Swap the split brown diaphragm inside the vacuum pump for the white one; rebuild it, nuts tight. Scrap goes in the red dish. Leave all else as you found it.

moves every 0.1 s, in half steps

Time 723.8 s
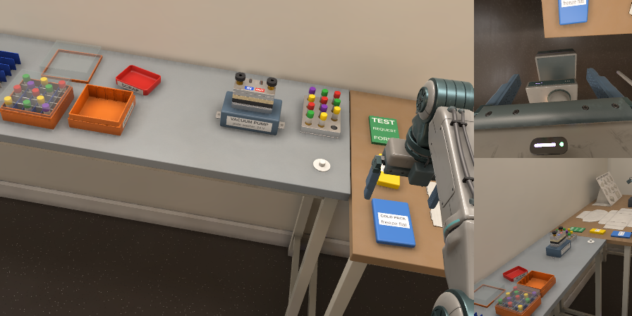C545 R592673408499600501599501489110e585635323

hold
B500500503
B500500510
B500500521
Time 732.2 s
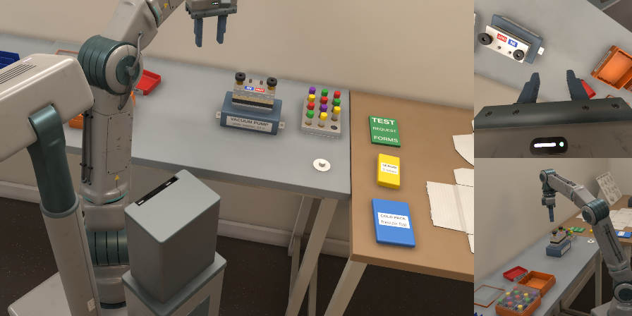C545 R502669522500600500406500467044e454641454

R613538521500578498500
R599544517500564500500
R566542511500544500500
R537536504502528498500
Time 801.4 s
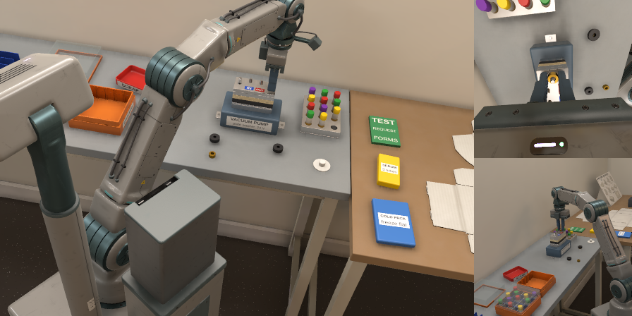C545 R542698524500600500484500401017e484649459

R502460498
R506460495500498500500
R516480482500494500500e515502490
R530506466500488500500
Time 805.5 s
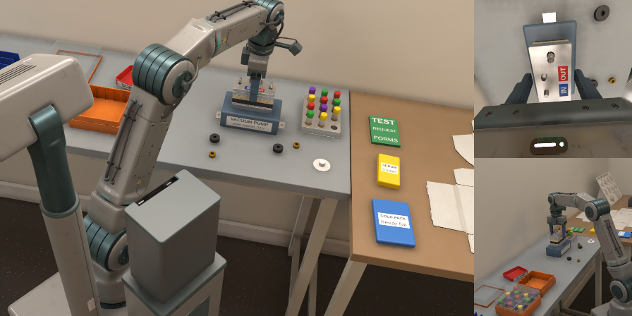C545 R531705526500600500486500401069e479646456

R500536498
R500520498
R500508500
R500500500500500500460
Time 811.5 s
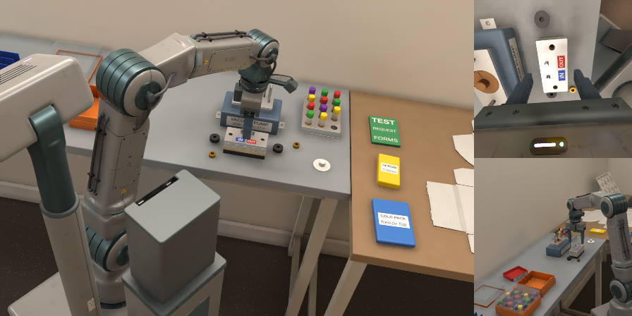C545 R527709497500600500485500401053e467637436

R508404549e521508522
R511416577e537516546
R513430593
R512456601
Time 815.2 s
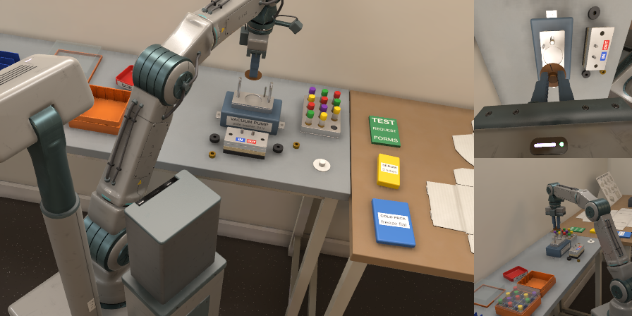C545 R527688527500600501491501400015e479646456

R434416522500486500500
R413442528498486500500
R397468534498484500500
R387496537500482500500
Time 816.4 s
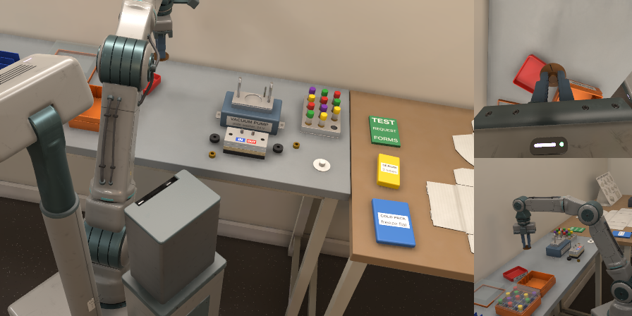C545 R464698548501600500528500404015e460644460

R413574528500486502500
R422572523500488500500
R436568519500490500500
R459556513500492502500
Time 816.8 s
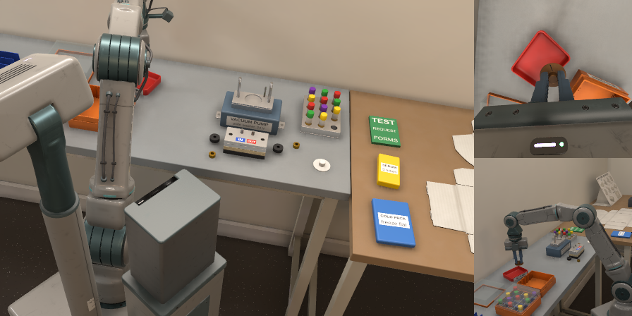C545 R448713553500600499536499407015e456647466

R479540506
R492520503
hold
hold
hold
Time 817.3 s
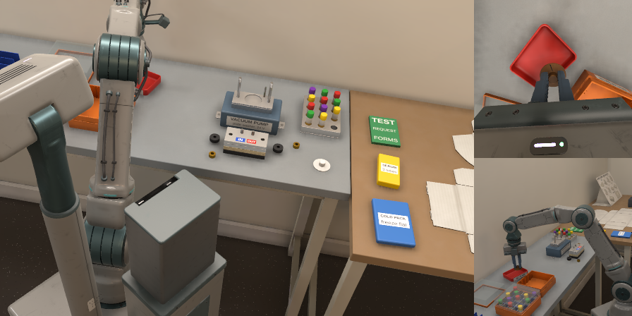C545 R447717553500600500537500407015e456648467

R500500500
R503506506
R506514517
R506526521
R506536517
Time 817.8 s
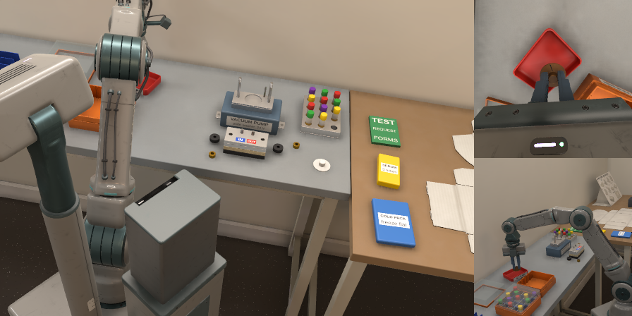C545 R448720556499600499537500407015e456649470

R503536510
R502530504
R500524500502500498500
R500518500
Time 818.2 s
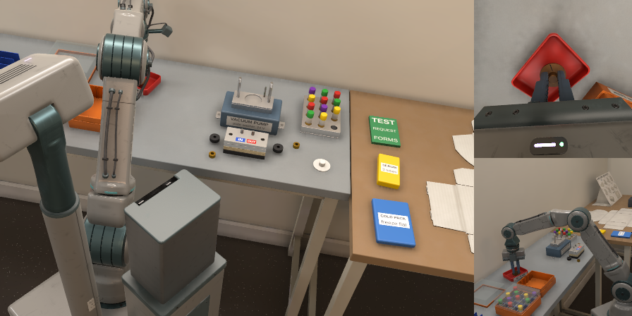C545 R448727558500600500537500407015e456651472

R500512500
hold
hold
R500500500
hold
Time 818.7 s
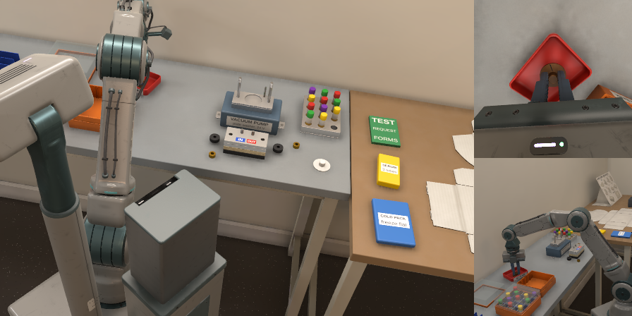C545 R448728558500600500537500407015e456651472

R500500500500500500511
hold
hold
hold
R500492500
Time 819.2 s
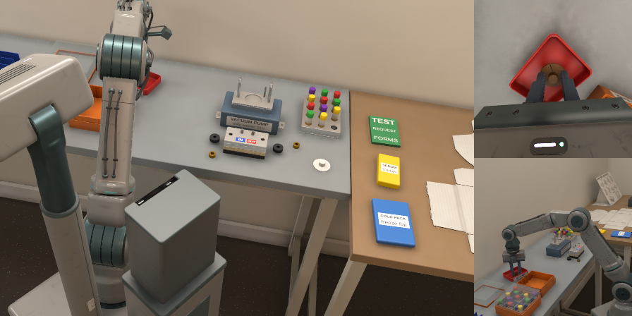C545 R448728558500600500537500407026e456651472

R500480500
R502462498
R504446498
R521432488500502500503
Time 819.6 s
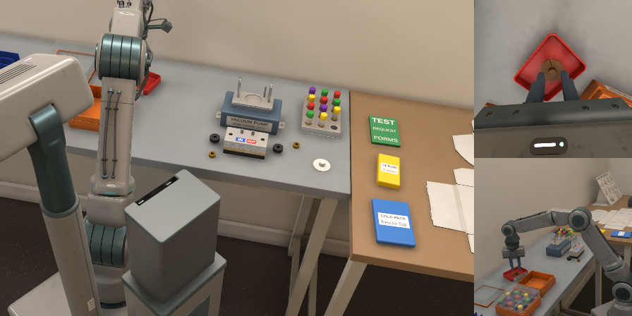C545 R449721557500600500537500407026e456650471

R545424475e520482467
R570426460500504502500
R589438450498506500500
R598452443498506500500
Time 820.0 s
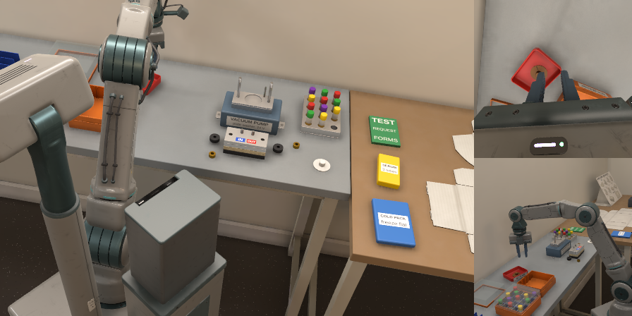C545 R462706550500600500534500406026e460645462

R602462440500504500500
R606470440500506500500
R606476440498506500500
R608482439498506500500
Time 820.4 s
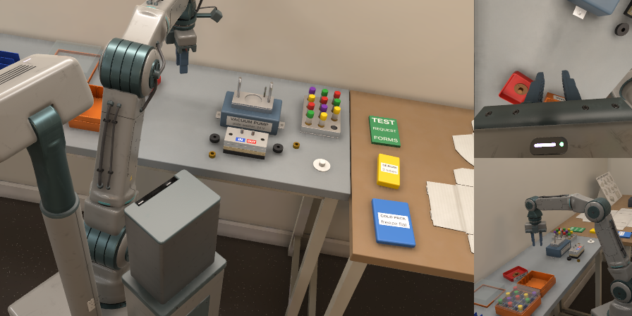C545 R484699537500600500531500405029e464641452

R608486439500506500500
R608490437500508500500
R608494437500508498500
R608496437498506498500
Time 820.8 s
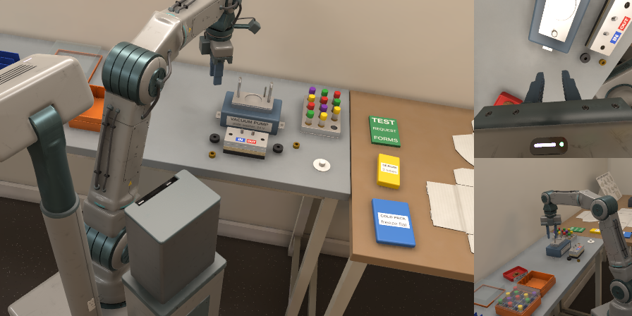C545 R507697523500600501526501403029e467639446

R608500439498506500500
R610504439500508500500
R610508437500508500500e537504492
R608510437500506500500
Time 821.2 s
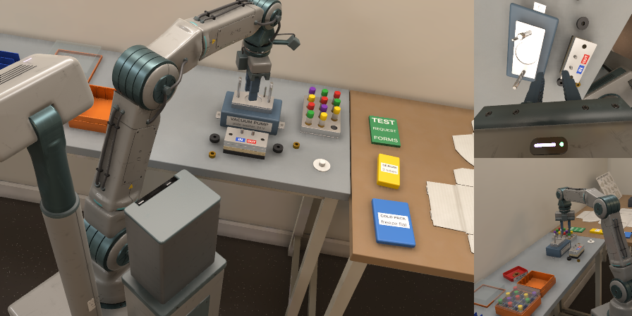C545 R530697510500600500521500402029e473640444

R608514439500506500500
R606518440500506498500
R606522440500506498500
R606528440500506500500
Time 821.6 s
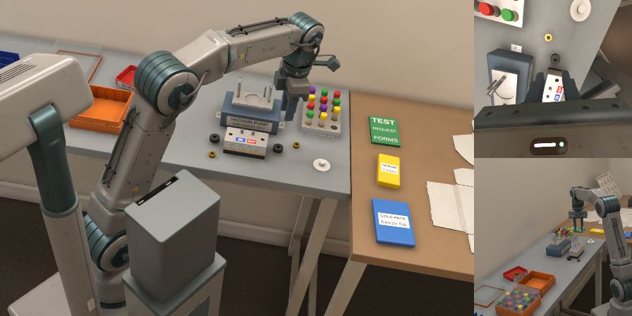C545 R553701497500600500517500401029e483643445

R604536440500506500500
R594544445
R579552455500504498500
R557554467
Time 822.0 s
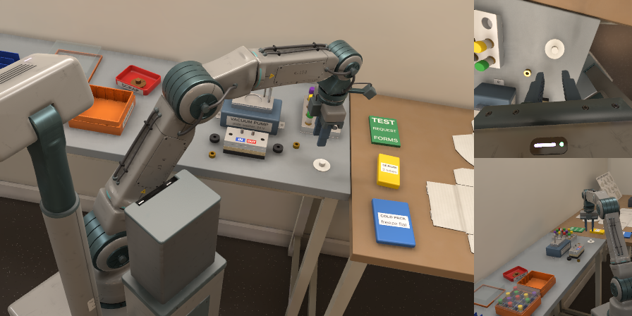C545 R571709487500600500514500401029e495649446

R530548482500502500500e526514497
R511532493
hold
hold
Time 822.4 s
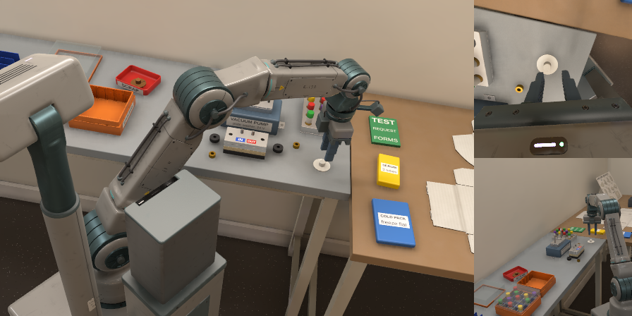C545 R577717483500600500512500401029e498651446

hold
hold
R501516510
R502532516
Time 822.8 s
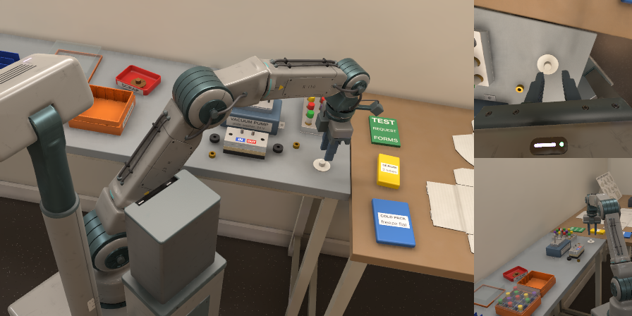C545 R577718484500600500512500401029e499651446

R502544516
R499544508
R500538504
R500528502
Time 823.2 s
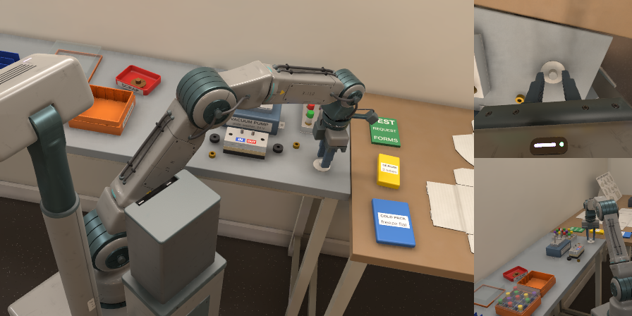C545 R577727486500600500512500401029e500653448

R500516500
hold
hold
R500498500500500500483
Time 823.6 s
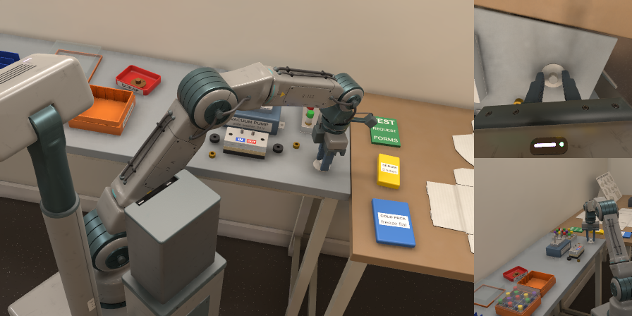C545 R577729486500600500512500401029e500653448

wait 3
R500500500500500500496
hold
hold
R498486500
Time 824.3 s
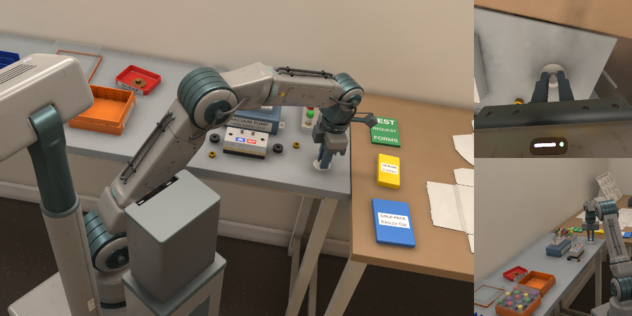C545 R577729486500600500512500401015e500653448

R496468502
R487446512500502500500
R474432523500506500500
R456418537500508500500
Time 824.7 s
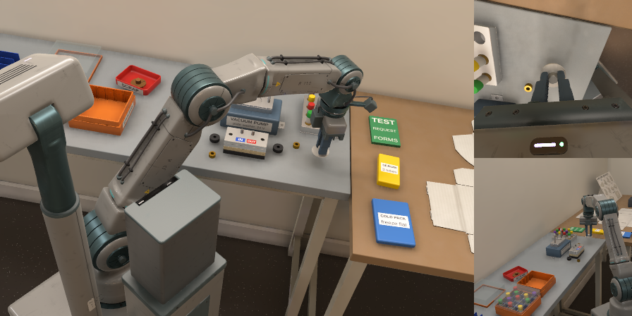C545 R575719489500600500510500401015e497651448

R443412547498510500500
R434410556498510500500
R430416560500510500500
R427422563500512500500
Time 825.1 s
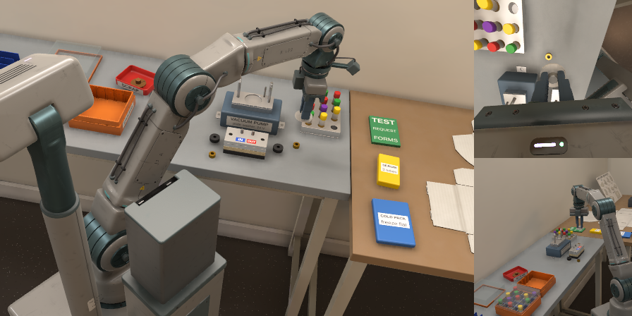C545 R559698501500600500502500400015e489648450

R423430565500512500500
R420440572500512500500e476496515
R416454574500512500500e478500519
R421480569500512500500
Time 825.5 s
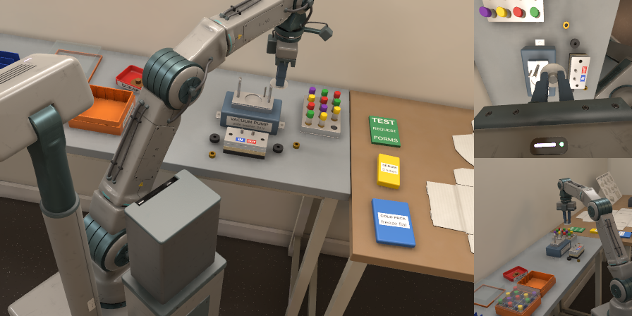C545 R542687516500600500493500400015e484647454

R427508563500510500500
R443542549502508500500
R460568535502506500500
R476578519500504502500
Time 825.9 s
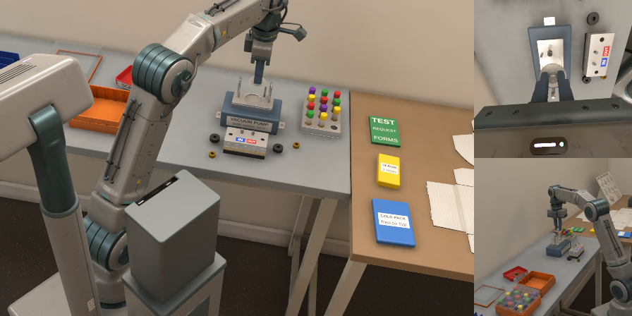C545 R531697526500600500487500401015e478646457

R489572509500504502500
R496556502
R500538500
R500518500
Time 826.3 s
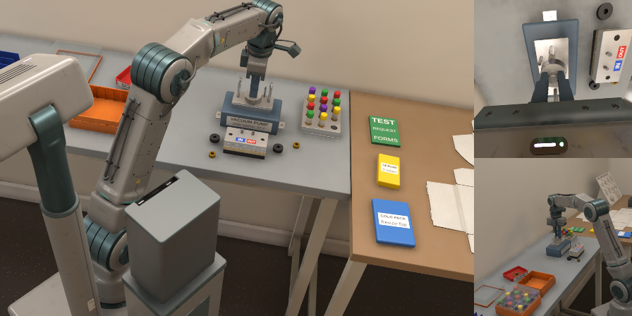C545 R530708527500600500486500401015e478646457

hold
R500500500
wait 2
R500504498506500503500
R500508498513500509500
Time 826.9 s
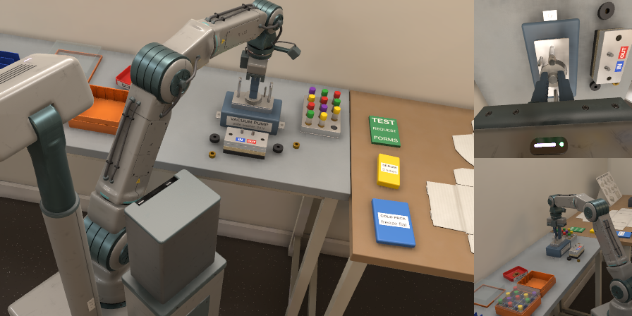C545 R530708527499600500486500401015e478646457

R502508498513500511500
R502508500511500509500
R500506500507500505500
R500502498
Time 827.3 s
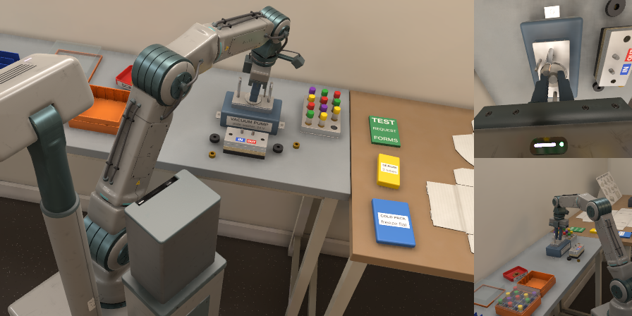C545 R531710526493599510485509401015e479645454

R502500496
R505500493
R504502496494500497500
R502502498489500491500
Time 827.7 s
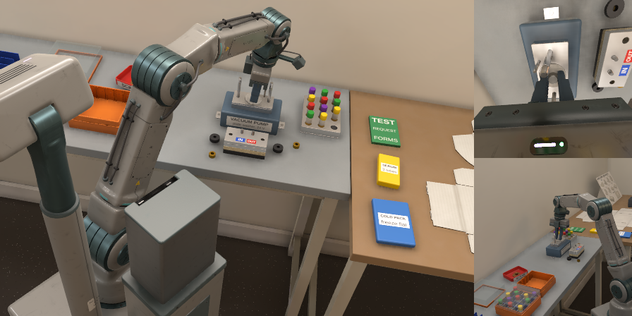C545 R531710526493599509485508401015e479645454

R500504500487500489500
R500506500487500489500
hold
hold
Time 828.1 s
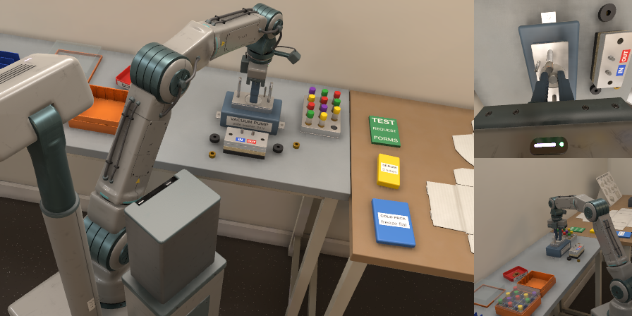C545 R531711526500600500486500401015e477646457

R500500500
hold
R500500500500500500511
hold
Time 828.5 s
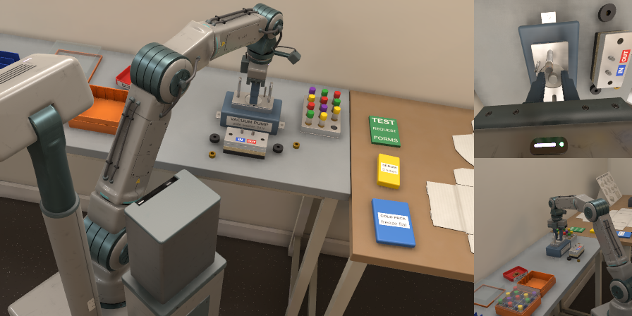C545 R531711526500600500486500401026e478646457

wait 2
R498498500
R498488500
R500474500
R500464496
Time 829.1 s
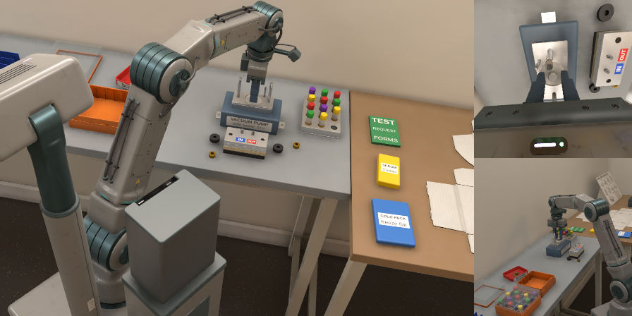C545 R531709526500600500486500401026e477646457

R499462488500500500540
R494466462500500500540
R491474437500500500540
R488490409500502500511
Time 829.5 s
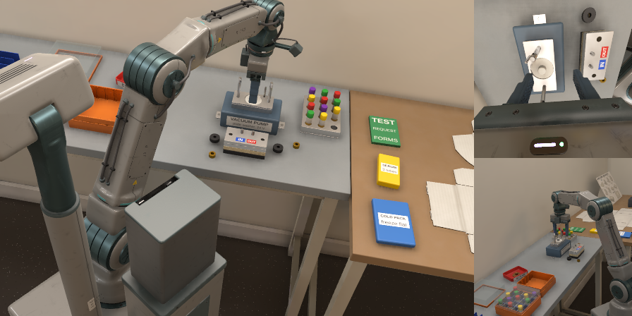C545 R530703521500600500486500401066e474642451

R486508397
R487528405
R489540425
R493544455
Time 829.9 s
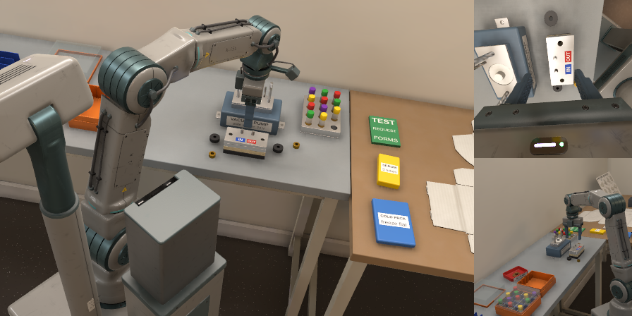C545 R527707499500600501485501401070e467637437

R498536478
R499520494
R500506498
hold
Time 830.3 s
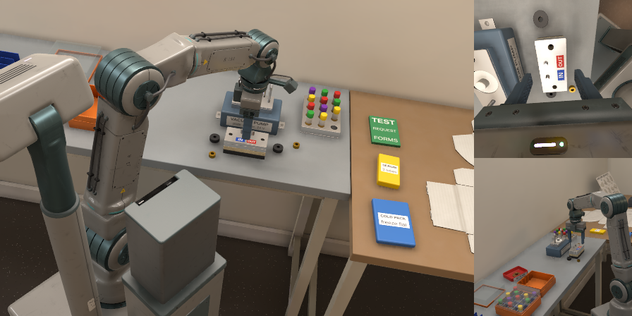C545 R527712496500600500485500401070e466637436

hold
R500516502
R500534502
R500550500
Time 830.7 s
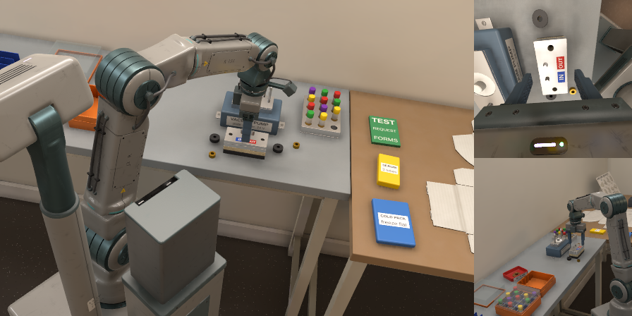C545 R527714496500600500485500401070e466637436

R500556500
R500552500
R500544500
R500534498
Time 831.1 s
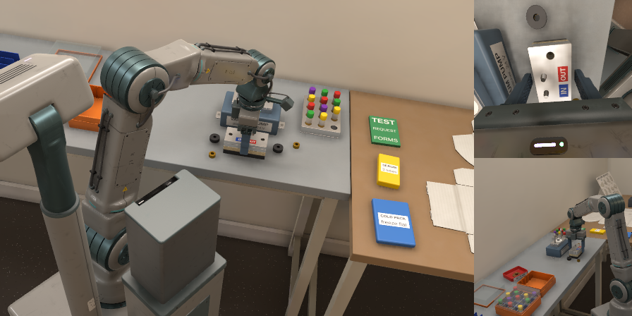C545 R527726496500600500485500401070e468638439

R500526500e510502503
R500514500
hold
hold
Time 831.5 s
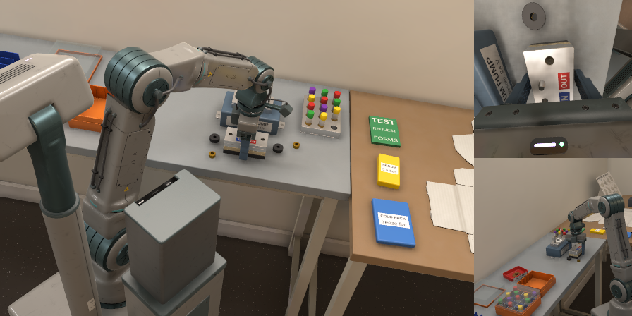C545 R527730496500600500485500401070e469638439

R500498500500498500460
R500500500500498500460
R500500500500500500460
R500500500500500500490
R500500500500500500490
R500500500500500500490
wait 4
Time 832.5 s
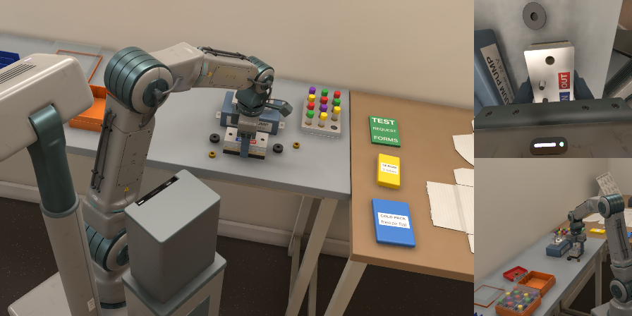C545 R527730496500600500485500401054e469638439

R500486500
R500470502
R501448506
R501430510
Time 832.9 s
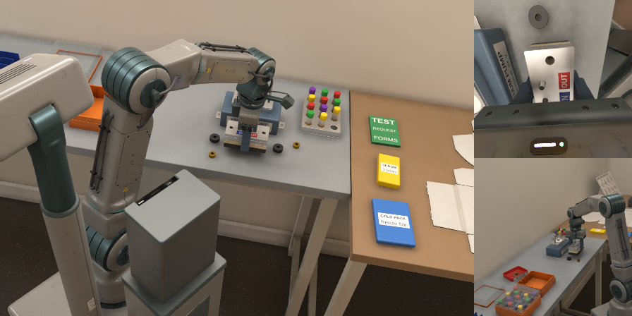C545 R527724497500600500485500401054e468638438

R502418520
R503412530
R507414542
R508420551
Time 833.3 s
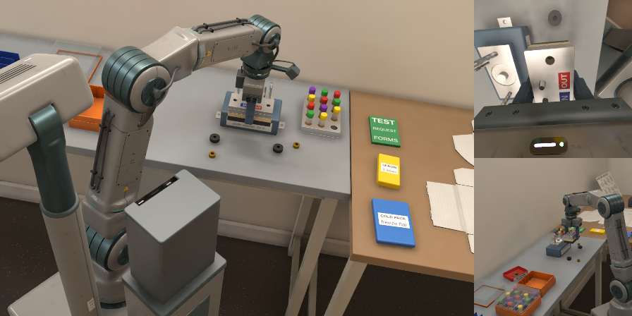C545 R528704504500600500486500401054e468638439

R507428562
R508434568
R510444569
R510458569
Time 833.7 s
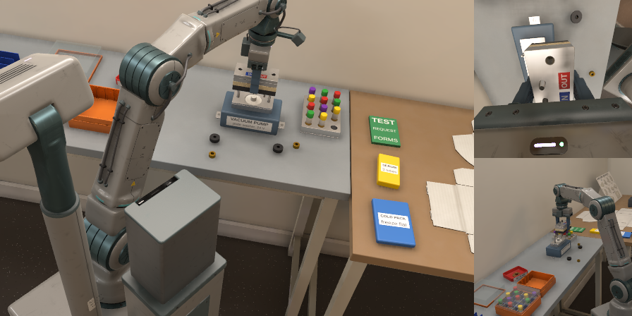C545 R530692518500600500486500401054e474642450

R507478560
R505494544
R502510522e514510513
R501518508
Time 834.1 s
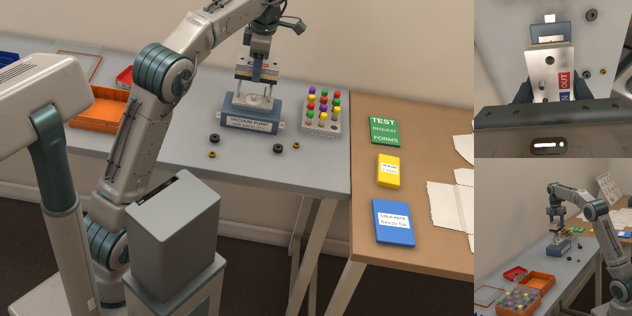C545 R531692526500600500486500401054e478646458

R500512500
R500502500
hold
hold
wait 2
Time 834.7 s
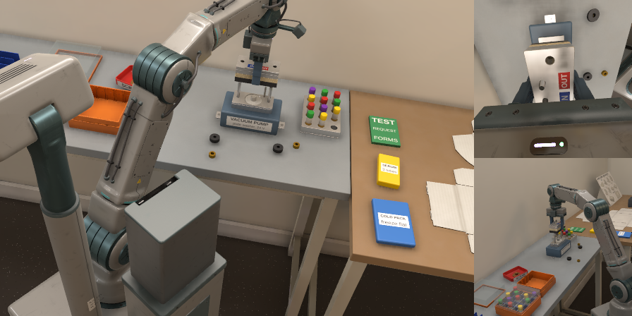C545 R531693526500600500486500401054e479646457

R498502500
R498506500
R498508500
R500508498
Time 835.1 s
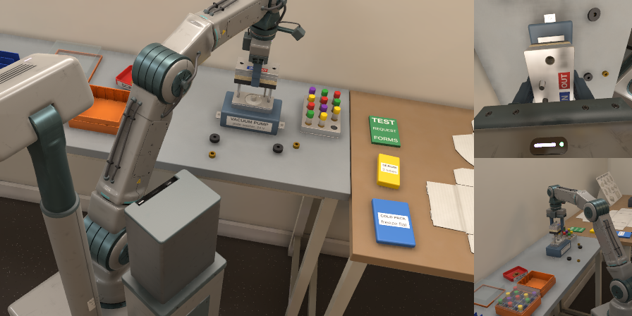C545 R531695526500600500486500401054e478646457

R500510500
R500508500
R500508500
R500508500
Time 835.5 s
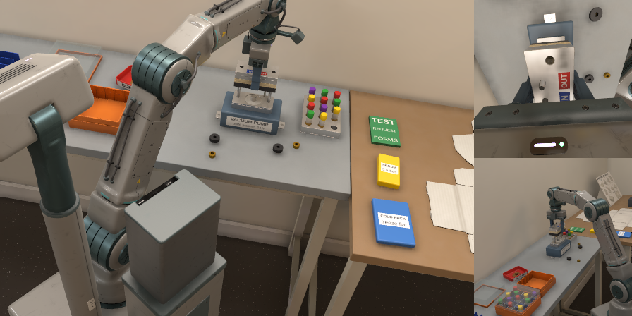C545 R531698526500600500486500401054e478646457

R500508500
R500508500
R500498500500500500500
R500496500
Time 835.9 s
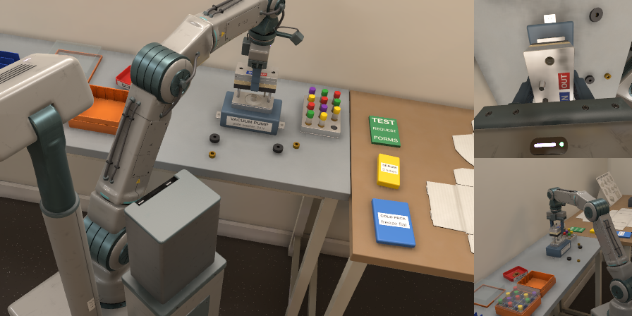C545 R531698526501600500485500401054e478646457

hold
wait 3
R498496500
R498498500
R498500498
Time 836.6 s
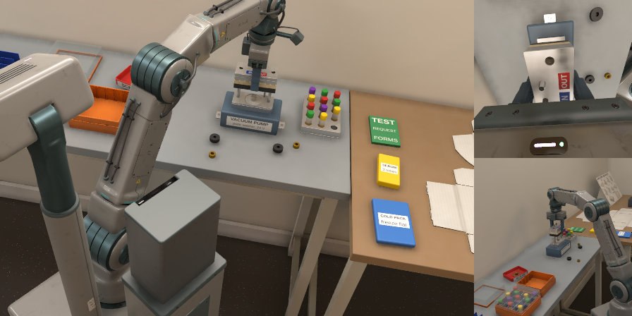C545 R531698526501600500485500401054e478646457

hold
R500500498
R502500500
R502500502
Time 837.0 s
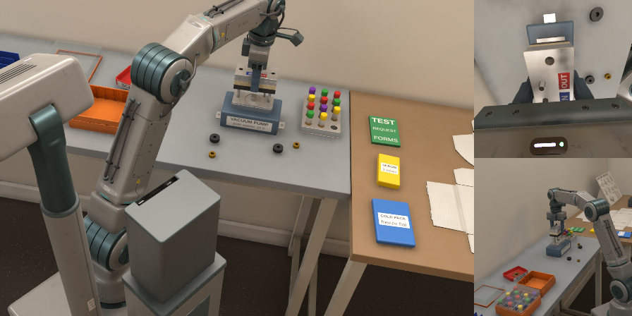C545 R531699526500600500486500401054e478646457

R500500502
R500500502
R498500502
R496502502
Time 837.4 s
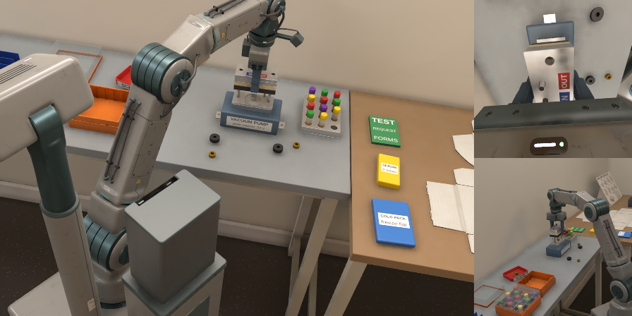C545 R531699526500600500485500401054e478646457

hold
R496500500
hold
R500500498
